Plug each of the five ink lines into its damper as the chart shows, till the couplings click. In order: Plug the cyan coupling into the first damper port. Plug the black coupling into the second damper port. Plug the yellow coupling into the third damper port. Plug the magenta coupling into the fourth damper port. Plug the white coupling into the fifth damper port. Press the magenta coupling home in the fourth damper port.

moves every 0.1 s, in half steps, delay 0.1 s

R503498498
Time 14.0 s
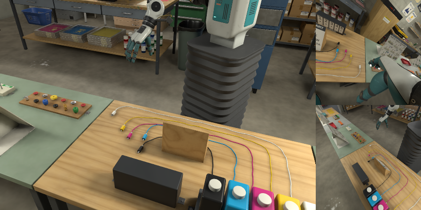C535 R483608505500600500431500428096t515488623i521606624m504606625r487607622l472604602e483501577

R503492498
R502478499e498486508
R502464499e497472507
R502460499e498466504
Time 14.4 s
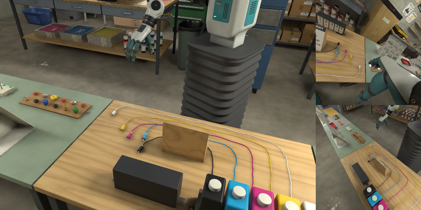C535 R483605505500600500431500428096t515488623i521606624m504606625r487607622l472604602e483500577

R504478499e495482503
hold
hold
hold
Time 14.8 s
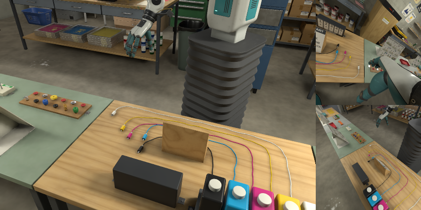C535 R484601505500600500430500428096t515488623i521606624m504606625r487607622l472604602e483495577

hold
hold
R503496498
B501503506
B502508516
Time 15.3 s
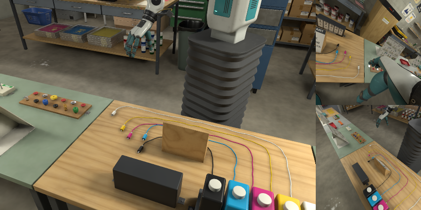C535 R484601505500600500431500428096t515488623i521606624m504606625r487607622l472604602e483495577

B503515530
B504521542
B505527553
B506533564
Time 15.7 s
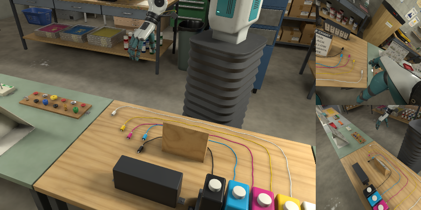C535 R488601497500600500435500424096t515488623i521606624m504606625r487607622l472604602e484494563

B506537572
B506539576
B506540579
B506540579
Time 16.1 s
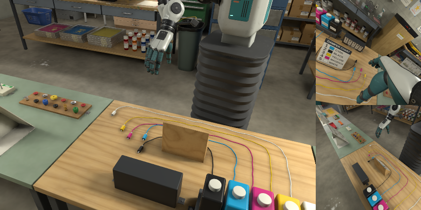C535 R507601467500600500450500413096t515488623i521606624m504606625r487607622l472604602e491494531

B506539578
B506537575
B505534569
B505530560
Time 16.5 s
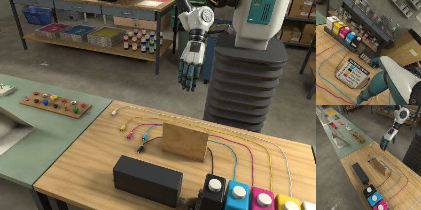C535 R536601438500600500471500404096t515488623i521606624m504606625r487607622l472604602e505495498

B505525550
B504520539
B502513525
B501506512
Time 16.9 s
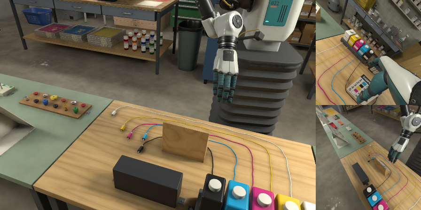C535 R561601421500600500487500401096t515488623i521606624m504606625r487607622l472604602e518495478

hold
hold
hold
hold
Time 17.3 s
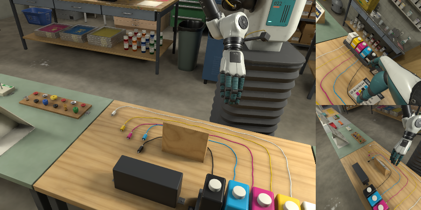C535 R566601419500600500490500400096t515488623i521606624m504606625r487607622l472604602e520496475

hold
hold
hold
hold
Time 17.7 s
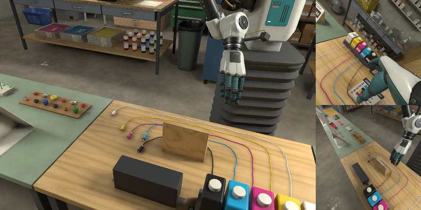C535 R566601419500600500490500400096t515488623i521606624m504606625r487607622l472604602e521495474

hold
E488500
E463499
E429498
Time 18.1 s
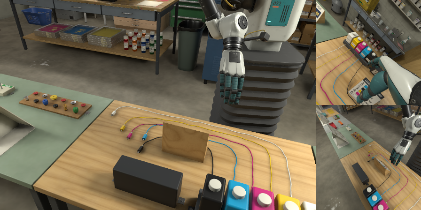C535 R566601419500600500490500400096t515488623i521606624m504606625r487607622l472604602e521495475

E396496
E371495
E356495
E354495
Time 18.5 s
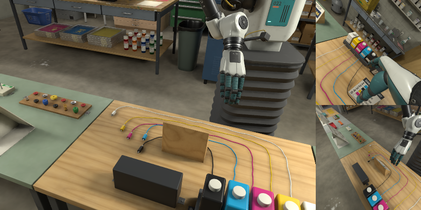C535 R566601419500600500490500400096t515488623i521606624m504606625r487607622l472604602e521495475

E366496
E390496
E424497
hold
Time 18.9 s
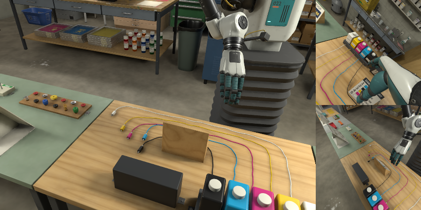C535 R566601419500600500490500400096t515488623i521606624m504606625r487607622l472604602e521495475

hold
hold
hold
hold
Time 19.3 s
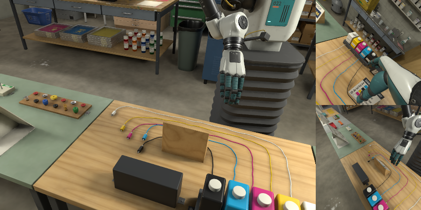C535 R566601419500600500490500400096t515488623i521606624m504606625r487607622l472604602e521495475

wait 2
Rm500499500
Ri498500500m500485500r500492501l500499501
Ri496500500m500453485r500462496l502480507
Ri495500500m501445465r502437471l505448498
Rm502459453r502447450l507438471
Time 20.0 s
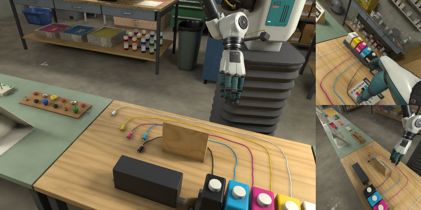C535 R566601419500600500490500400092t515488623i519606624m504585624r487593623l472599605e521495475

Ri498500500m502483465r502474452l505459452
Rm501495483r501496473l502486462
Rl500500483
hold
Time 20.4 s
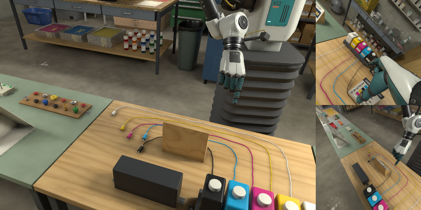C535 R566601419500600500490500400072t515488623i516605624m506545577r489540572l479538569e521495475

R497502501500504500500t500511501i500489501m500500499r500500499l501501498
R486510501499510497500r500500499
R471518501499516494500t500513500i500487500
R457526504498522492500t500510496i500487489l500500499
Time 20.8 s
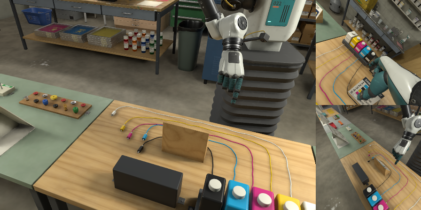C535 R564602419501600500487500401058t515496624i516596625m506544574r490540567l479539560e519497475

R445530506496528491500t500512490i500486484
R436534508496534491500t501512484i501489485
R433534510497536493500t501510486i501490492
R432536515497536493500t501511492i501490498
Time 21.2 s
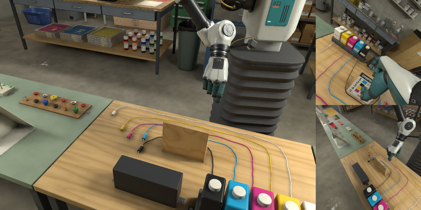C535 R553609420507600497469499405034t516512615i516578610m506544574r490540566l479539560e507511484

R430536518495534492500t500510497i501489499
R428536521495536492500t501512499i501495500
R427536523494536494500t500504500i500499500
R430534523496536495500t500502498i501494497m500500499r500500499l500500499
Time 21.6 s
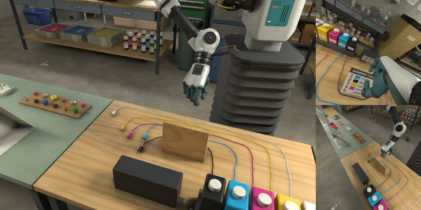C535 R539616423512599492446500416016t517525607i517567608m506544574r490540566l479539560e499529499

R430534525496536495500t500498500i500498500m500500501r500501500l501500500
R432534526493536496500t500501500m500500501r500500501l500500501
R434538527493536496500t501502500i500500501r500500501l500500501
R436540528493538496500t501510497i502490496m500500498r500500498l500501498
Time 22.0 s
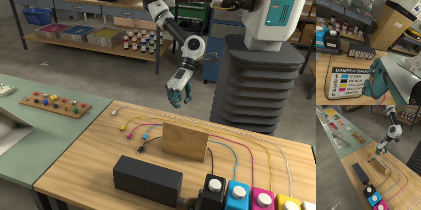C535 R524624428513598485426499432013t517526606i518565607m506543575r490541566l479539560e497546516

R437540529493538496500t500502500i500499500m500500499r500500499l500500499e530590570
R442542530492538498500i499502501e538596568
R443544531492538498500m500500501r500500501l500500501e546596559
R449548530494538499500e553592547
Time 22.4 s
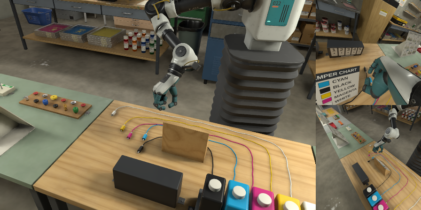C535 R512631433512597478413500451005t518532605i518561606m506543573r490540565l478539559e503564530

R453548527495538497500i500501500e558590536
R457554528497538498500e561590526
R464554525496538500500
R469558523497538501500
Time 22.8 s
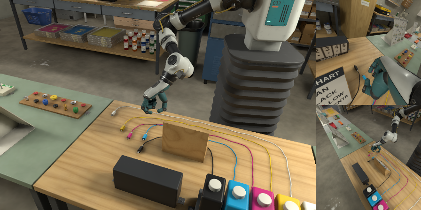C535 R501642439507596471403501476010t517529606i518564608m506543574r490540566l478539560e514583538

R476558520498538499500
R482560517500538500500
R490558513500536500500
R496552507502534501500
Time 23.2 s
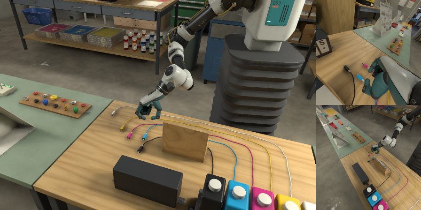C535 R493655444499595469400501506010t517529606i518565608m506543574r490540566l478539560e528600538

R500540504503528502500
R503530502503520502500
R503518502502514501500
R503506499
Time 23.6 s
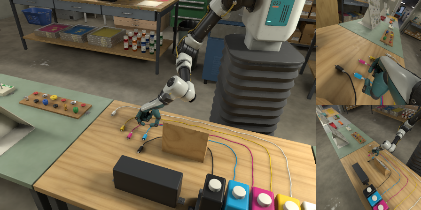C535 R493665446493595471403500526010t517529606i518565608m506543574r490540566l478539560e539610531

hold
hold
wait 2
R502496497
R502494497
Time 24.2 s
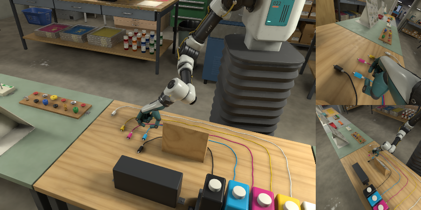C535 R493666446492595471404500529010t517529606i518565608m506543574r490540566l478539560e541611530

hold
hold
hold
R499512490
R495526481
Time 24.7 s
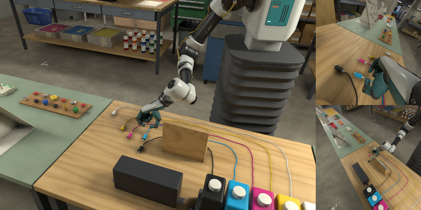C535 R493666445492595471404500529010t517529606i518565608m506543574r490540566l478539560e541611530

R492536474
R492536474
R496532483
R500522493
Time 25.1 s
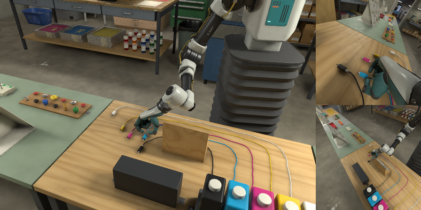C535 R491673441492595471404500529010t517529606i518565608m506543574r490540566l478539560e544614524

R501510498
hold
hold
hold
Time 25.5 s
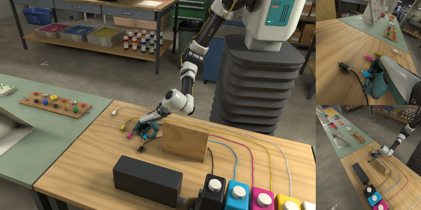C535 R491676440492595471404500528010t517530606i518565608m506543574r490540566l478539560e546615522

hold
Rt500505500i500495500
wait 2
Rt500500501i500499500
Rt501506496i502491495m500500499r500500499l501500499
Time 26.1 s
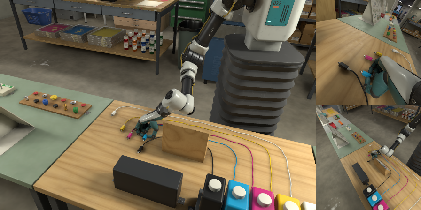C535 R491676440492595471404500529004t517533606i518561608m506543574r490540566l478539560e546615522

Rt502516491i504483490m500500497r500500497l501500497
Rt503522485i505478485
Rt502518490i503484491m500500497r500500497l501500497
Rt502515492i503486494m500500497r500500497l501500498
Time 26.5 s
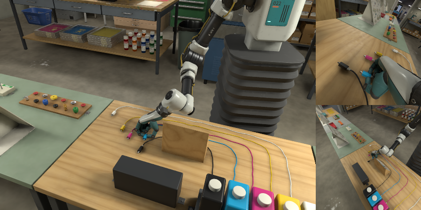C535 R491676440492595471404500529001t518534605i519558606m506543572r490540563l479539557e546615522

Rt501510495i502490496m500500497l500500498
Rt501509495i502490496m500500497r500500497l500500498
Rt501510495m500500497l500500498
Rm500500497r500501497l500501498
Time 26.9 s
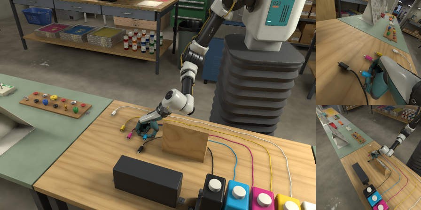C535 R491676440492595471404500529001t517534606i519558607m506543568r490540560l479539555e546615522

hold
R503488499m500500497r500501498l500501498
R503470499
R503442495
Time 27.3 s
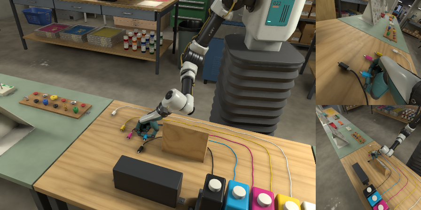C535 R491675440492595471404500529001t517534606i519558607m506543565r490541558l479540552e546615522

R506416490496502500500t502511494m500502499r499501499l500501499
R510396483491504499500t502512493i501490495
R518390478485504498500t503515491i502488493r499501499
R522388471483504497500t503517490i502485492r500501499
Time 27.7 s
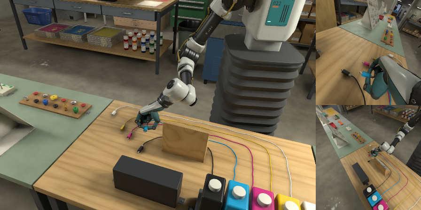C535 R492663439492595469404501530002t517534606i519558607m506545563r490542556l478541551e540611525

R527386467482504498500t503519488i502483490
R536392461483504497500t504521487i501482488
R551406452484504495500t504523485i503480486
R566424442489504495500
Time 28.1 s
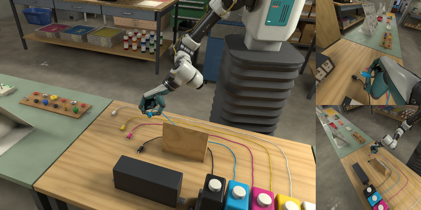C535 R497638432492590457406507532001t517535605i519558607m506545563r490543556l478542551e533608524

R582450435493502496500t505524484i505478486
R592472430495500497500
R597488426496500495500
R584500418500500493500t504522486i505480487r500501500
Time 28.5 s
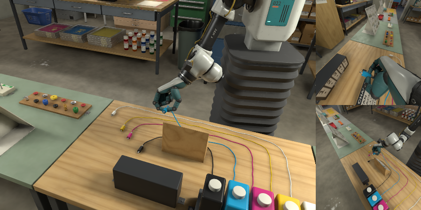C535 R510627422494587452406512533001t518535605i519557607m506545563r490543556l478542551e553618505

R559508405503498488500t503519489i504483490m500500499
R527518395504498482500t502515492i502487493m500500498r500501499l500501499
R496530392506498478500t502513493i502489494m500500499
R482550404508498479500t503516491i502486492
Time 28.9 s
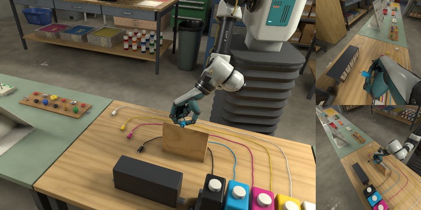C535 R526628401502588453408520533001t518535606i520557608m506545562r490543556l478542550e569617484

R480576429509498482500t504518489i500484490m500500501l500500501
R487598459511500486500t504521487i504482489r500500501
R493606484510502492500t504523485i505480487
R497598498508504495500t503525483i505477483l501499500
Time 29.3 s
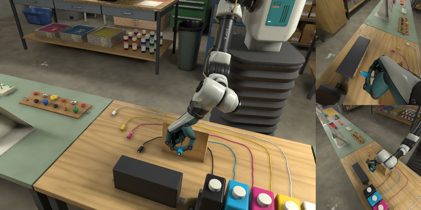C535 R523643385514590460410529534002t518535606i519557607m506545562r490544555l478543550e565610471

R497582501506504499500
R497560498503502499500
R498544496
R498526496500500500500
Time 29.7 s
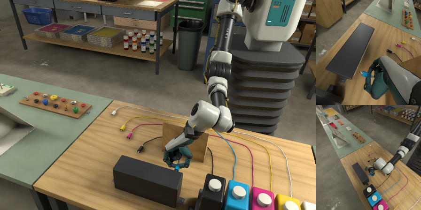C535 R522661384515592464412529537001t517535606i519557607m506545562r490543556l478542550e566609468

R500510500t504522486i504479486
Rt504519489i504482489r499500499
Rt503515492i503485492m500500499l500501499
Rt502512494i502488494
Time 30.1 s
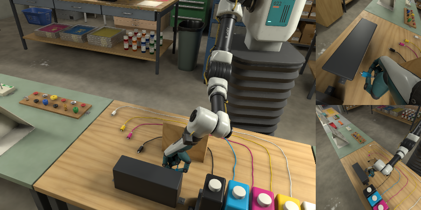C535 R521665383516592464412529537001t516535606i519557608m506545562r490543556l478542550e566608467

hold
Rm500500501l500500501
hold
R502496504
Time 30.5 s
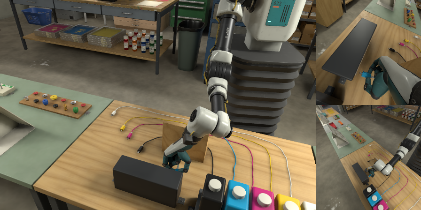C535 R521665384516592464412529537002t516535607i518557608m506545561r489543555l478543550e566608467

hold
hold
hold
R499496497500506500500
R500494493500512500500
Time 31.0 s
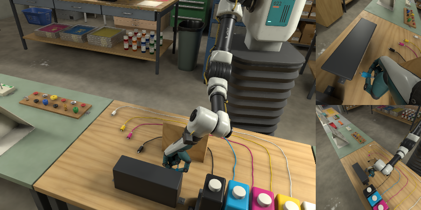C535 R522665384516592464412529537002t516534607i518557608m506545562r489543555l477542550e566608468

R502494489500510500500
R502496489
R502496489
R503496488
